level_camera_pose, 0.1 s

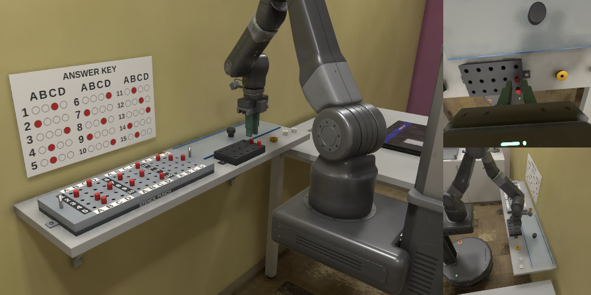R 106 432 1270, 0 100 0, 66 0 75, 21. Base. Camera 498, 0 36 93, 100 -1 0
R526608567500600500566500575021 B500500500

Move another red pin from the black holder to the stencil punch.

R526609567
